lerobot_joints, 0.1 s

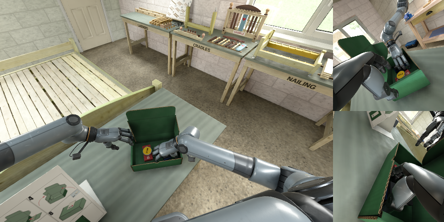R joints 7 43 -45 110 56 -51 -40, 417 -96 797, 5 1 -100, 19 98 1, 87, tips 16 -5 123, 28 98 125, 6 97 124, -17 98 121. L joints 48 64 -68 100 134 -42 -82, 481 95 915, -1 -36 -93, 2 93 -36, 60, tips 17 -9 124, 27 -86 125, 6 -84 125, -16 -83 121. Torso joints 752. Base. Head -15 48. Camera 124 -20 1505, 65 -17 -74, -26 -97 0
{"right_j1.pos": 7.4, "right_j2.pos": 42.9, "right_j3.pos": -44.5, "right_j4.pos": 110.3, "right_j5.pos": 56.1, "right_j6.pos": -50.9, "right_j7.pos": -40.1, "right_grip.pos": 90, "right_thumb_x.pos": 16.4, "right_thumb_y.pos": -5.5, "right_thumb_z.pos": 123.1, "right_index_x.pos": 28.3, "right_index_y.pos": 98.5, "right_index_z.pos": 125.0, "right_middle_x.pos": 5.6, "right_middle_y.pos": 96.9, "right_middle_z.pos": 124.1, "right_ring_x.pos": -17.2, "right_ring_y.pos": 97.7, "right_ring_z.pos": 120.9, "left_j1.pos": 47.6, "left_j2.pos": 63.9, "left_j3.pos": -68.1, "left_j4.pos": 100.5, "left_j5.pos": 134.3, "left_j6.pos": -41.9, "left_j7.pos": -81.7, "left_grip.pos": 62, "left_thumb_x.pos": 16.6, "left_thumb_y.pos": -8.6, "left_thumb_z.pos": 123.7, "left_index_x.pos": 27.1, "left_index_y.pos": -85.9, "left_index_z.pos": 125.2, "left_middle_x.pos": 5.6, "left_middle_y.pos": -84.0, "left_middle_z.pos": 124.6, "left_ring_x.pos": -15.8, "left_ring_y.pos": -82.9, "left_ring_z.pos": 120.7, "t1.pos": 752.0, "forward.pos": 0.0, "left.pos": 0.0, "turn_left.pos": 0.0, "pan.pos": -14.9, "tilt.pos": 48.1}

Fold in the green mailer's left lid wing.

{"right_j1.pos": 7.9, "right_j2.pos": 42.2, "right_j3.pos": -45.1, "right_j4.pos": 108.4, "right_j5.pos": 56.4, "right_j6.pos": -50.8, "right_j7.pos": -40.5, "right_grip.pos": 89, "right_thumb_x.pos": 17.8, "right_thumb_y.pos": -1.8, "right_thumb_z.pos": 124.1, "right_index_x.pos": 28.3, "right_index_y.pos": 98.0, "right_index_z.pos": 125.1, "right_middle_x.pos": 5.6, "right_middle_y.pos": 102.5, "right_middle_z.pos": 125.1, "right_ring_x.pos": -17.1, "right_ring_y.pos": 97.9, "right_ring_z.pos": 120.9, "left_j1.pos": 53.8, "left_j2.pos": 61.4, "left_j3.pos": -75.1, "left_j4.pos": 103.2, "left_j5.pos": 128.7, "left_j6.pos": -32.4, "left_j7.pos": -70.8, "left_grip.pos": 63, "left_thumb_x.pos": 16.7, "left_thumb_y.pos": -8.0, "left_thumb_z.pos": 123.6, "left_index_x.pos": 26.9, "left_index_y.pos": -85.5, "left_index_z.pos": 124.8, "left_middle_x.pos": 5.6, "left_middle_y.pos": -86.0, "left_middle_z.pos": 124.6, "left_ring_x.pos": -16.0, "left_ring_y.pos": -86.1, "left_ring_z.pos": 120.7, "t1.pos": 751.3, "forward.pos": 0.0, "left.pos": 0.0, "turn_left.pos": 0.0, "pan.pos": -14.9, "tilt.pos": 48.1}
